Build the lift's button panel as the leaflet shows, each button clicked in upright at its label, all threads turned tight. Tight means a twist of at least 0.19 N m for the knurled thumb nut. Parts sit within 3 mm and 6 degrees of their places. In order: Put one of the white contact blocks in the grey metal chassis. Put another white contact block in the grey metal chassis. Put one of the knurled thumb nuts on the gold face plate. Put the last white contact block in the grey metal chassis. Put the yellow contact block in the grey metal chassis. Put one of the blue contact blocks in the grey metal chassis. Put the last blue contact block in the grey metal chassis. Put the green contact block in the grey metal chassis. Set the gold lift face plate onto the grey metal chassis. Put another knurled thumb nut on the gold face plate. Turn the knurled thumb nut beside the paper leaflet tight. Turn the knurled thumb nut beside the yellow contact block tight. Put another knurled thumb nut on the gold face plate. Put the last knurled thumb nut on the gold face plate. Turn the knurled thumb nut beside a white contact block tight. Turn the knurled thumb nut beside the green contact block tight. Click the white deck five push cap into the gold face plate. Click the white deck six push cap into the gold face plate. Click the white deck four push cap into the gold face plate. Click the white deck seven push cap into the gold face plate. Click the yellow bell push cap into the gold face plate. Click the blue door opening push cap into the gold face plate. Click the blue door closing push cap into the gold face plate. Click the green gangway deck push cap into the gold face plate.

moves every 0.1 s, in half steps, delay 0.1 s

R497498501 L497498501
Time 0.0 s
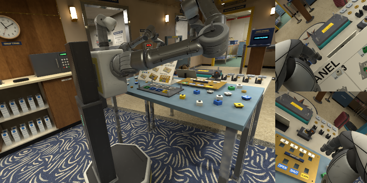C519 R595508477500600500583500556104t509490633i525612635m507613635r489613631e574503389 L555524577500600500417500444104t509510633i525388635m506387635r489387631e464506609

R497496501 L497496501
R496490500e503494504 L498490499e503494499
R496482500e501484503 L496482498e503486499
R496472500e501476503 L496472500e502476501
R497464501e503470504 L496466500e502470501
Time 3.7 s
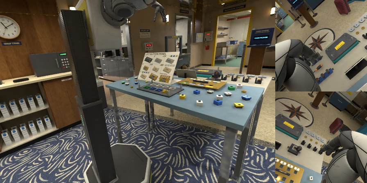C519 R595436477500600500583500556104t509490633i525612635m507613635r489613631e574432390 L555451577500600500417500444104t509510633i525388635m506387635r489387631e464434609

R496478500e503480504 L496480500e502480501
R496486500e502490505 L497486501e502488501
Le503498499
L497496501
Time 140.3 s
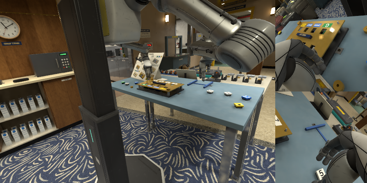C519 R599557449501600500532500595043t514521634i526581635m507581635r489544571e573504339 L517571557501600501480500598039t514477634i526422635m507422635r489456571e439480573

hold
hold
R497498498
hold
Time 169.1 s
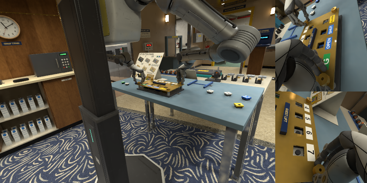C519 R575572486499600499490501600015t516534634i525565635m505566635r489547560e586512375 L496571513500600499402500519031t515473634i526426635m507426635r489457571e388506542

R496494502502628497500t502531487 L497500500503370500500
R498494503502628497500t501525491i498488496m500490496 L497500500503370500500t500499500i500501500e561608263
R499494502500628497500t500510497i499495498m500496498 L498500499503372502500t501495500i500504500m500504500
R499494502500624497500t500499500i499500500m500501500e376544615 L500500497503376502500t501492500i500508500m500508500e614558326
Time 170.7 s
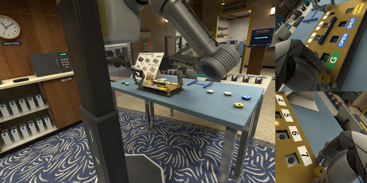C519 R574572487502600498508501600032t515527634i525575635m507575635r489544570e578520375 L496572513500600502400500500015t516466634i526433635m506436634r489456563e386513532

R506496495501384506500e620352580 L498496496497618500500t503469487e621358665
R506494495499390504500e582384598 L497496498497612500500t503469487r500499499
R502494497500388503500e547424610 L497496498499614502500t503469487r500499499e664384605
R498494499499380504500 L497498498498620503500t503469487
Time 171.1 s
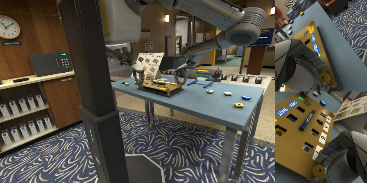C519 R575572486502600499433502574032t515527634i525575635m507575635r489543571e603492388 L496572513501600501432500574015t516466634i526433635m507436634r489455561e407486565

R497492500498376503500 L497496498499624504500t502470488e672438544
R496494502498374503500 L495496497499626504500t502470488
R494494501497374500500t500502500i500497500m500497500 L494496498500628503500t501485495i498508497m500506497
R493494503497372500500t501505501i500493500m500493500 L494496498500630503500t500501500i500501500m500501500
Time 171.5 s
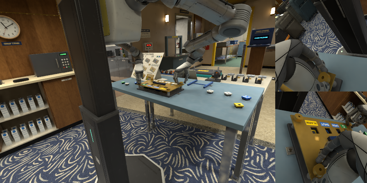C519 R575572486501600501400501498032t515527634i525574635m507575635r489543571e604486411 L496572513502600501511499599015t516465634i526432635m507435634r489454560e439473575

R494494501496392499500t501508501i500491500m500491500 L496496499502608504500i501500500m500500499e620498483
R494496501496424499500t502510500i500495500m500495500 L494496501502574504500i500499500m500499500
R496496499498472499500t500499500i500499500m500495500 L497498500502526501500t500499500i500499500
R497498498498522499500t500507498i500495499m500497499e503498492 L500498500502476501500t500500499i500498500
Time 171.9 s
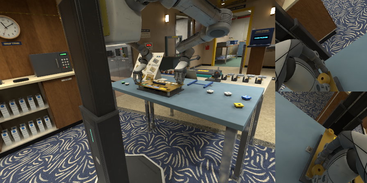C519 R575571486500600500428500431019t515532635i526568636m507567635r489543571e600485429 L496572513501600500576499565020t515468634i526432635m506433634r489454560e462472573

R498498496498568499500t502519493i499489496m499493496r500501497 L500498500500432500500t499504499i500495500m500496499r500500501
R498498496501600498500t503531488i498485495m499488494r500500497 L500498500500398500500t499505500m500494500r500502505
R498498496501620498500t504533487i497485494m499488494r500500497e526512395 L498500499498378499500m500494500r500503507e377498513
R496498495502628501500t504533487i497484494r500500497 L497498498500372497500m500497501r500502507
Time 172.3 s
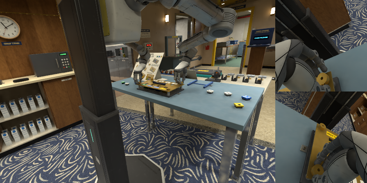C519 R574571487501600500408501462016t516533634i526566635m506564634r489544569e602486421 L496572514500600501547499588027t515471633i526427635m507428634r489455562e451473575

R496498495502626501500t503532487r500500497 L497498498500374497500r500500505
R496498495502620501500t504533486r500500497 L497496498500378497500t500499500r500500503
R495498497502616501500t503533486r500501497e486532392 L496496495498382496500t500499500r500500502e339572444
R493498495504610501500t503532487r500501497e462566392 L497496493498388496500
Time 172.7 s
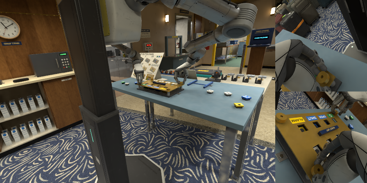C519 R575572487501600498411502546015t516533634i526566635m506563634r489544565e605488398 L496572514499600502463498593031t515473634i526426635m507425635r489456570e424475574

R491496496504608501500t503532487r500501497e433598398 L496498495499390494500r500500501
R492498497503610500500t503532486e403624416 L499498494501388496500
R491498499503616500500t503532486m500489495r500501498 L498498496501382496500
R491498499504622498500t503532487r500502499 L496498499502376497500
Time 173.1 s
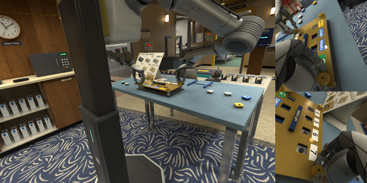C519 R575571487500600498468502595015t516533634i526566635m506564634r489545561e593505378 L496572513499600500409499541031t515473634i526426635m507425635r489457571e395497553

R492496501504628498500t504532487m500488494 L494498501502372497500
R492496501502630497500t504532487 L496498502502370497500
R493498503501628498500t503527490i497487495m500489495e339598574 L497500500504370498500
R493498503501628498500t501512497i499494498m500495498 L499500502503370500500t501496500i500504500m500504500
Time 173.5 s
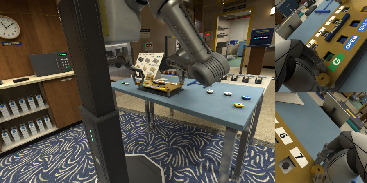C519 R575571486500600500552501585015t516534634i526566635m506564634r489547560e562531377 L496571513500600498410499456031t515473634i526426635m506425635r489457571e385525511

R495496504500626497500t500499500i501500500m499500500e370548616 L499498502503374500500t501493500i500507500m500507500e614568306
R495496504500600497500i500501500m500501500 L498498499503400502500t502490500i500510500m500510500e600540377
R494496505498566496500 L498498499503432502500t500499500i499501500m500501500e569520451
R494498501497534498500t500501500i500501500m500500499 L498500499503466500500t501490497i498504498m500503498r500500498
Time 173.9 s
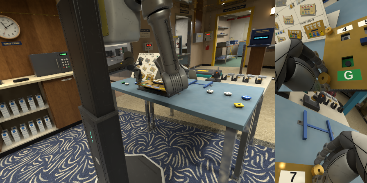C519 R575571486499600501598500519019t515531634i527567635m506566635r489547560e537542397 L496571513501600499472499404019t516467634i526432636m507431636r489457571e404539474

R494498501498514499500t500499499i500502500m500501499 L497500500503486500500t502478491i498509496m500508495r500500497
R496498499t499495499i500506500m500504499r500499502 Lt503470488i498513495m500512494r500500497
Rt499495500m500506500r500497506 Lt503472488i498513495r500500497
Rt500497500m500506500r500497507 Lt503471489i497516495m499513495r500500497
